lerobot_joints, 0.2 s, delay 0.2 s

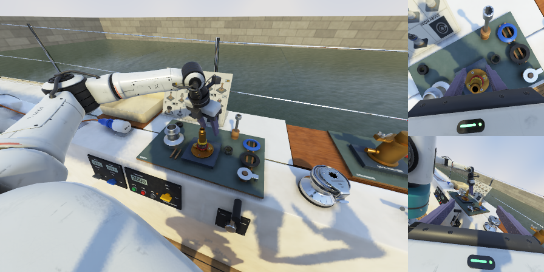R joints -34 30 69 129 -40 88 -64, 258 -301 275, 49 87 -7, 86 -46 21, 128. L joints 94 57 -89 102 -101 78 41, 550 280 130, 35 -3 -94, -10 -99 0, 58. Torso joints 305. Base. Head 33 40. Camera 141 46 493, 64 41 -65, 54 -84 0
{"right_j1.pos": -33.5, "right_j2.pos": 30.4, "right_j3.pos": 69.3, "right_j4.pos": 128.8, "right_j5.pos": -40.1, "right_j6.pos": 87.6, "right_j7.pos": -64.3, "right_grip.pos": 100, "left_j1.pos": 93.5, "left_j2.pos": 56.7, "left_j3.pos": -88.6, "left_j4.pos": 102.3, "left_j5.pos": -100.7, "left_j6.pos": 78.2, "left_j7.pos": 40.7, "left_grip.pos": 46, "t1.pos": 305.2, "forward.pos": 0.0, "left.pos": 0.0, "turn_left.pos": 0.0, "pan.pos": 32.9, "tilt.pos": 40.4}

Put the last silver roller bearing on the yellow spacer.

{"right_j1.pos": -33.6, "right_j2.pos": 30.1, "right_j3.pos": 69.0, "right_j4.pos": 128.7, "right_j5.pos": -40.3, "right_j6.pos": 87.8, "right_j7.pos": -64.7, "right_grip.pos": 100, "left_j1.pos": 90.8, "left_j2.pos": 49.7, "left_j3.pos": -89.7, "left_j4.pos": 93.0, "left_j5.pos": -97.3, "left_j6.pos": 72.1, "left_j7.pos": 22.6, "left_grip.pos": 46, "t1.pos": 307.5, "forward.pos": 0.0, "left.pos": 0.0, "turn_left.pos": 0.0, "pan.pos": 32.8, "tilt.pos": 40.4}
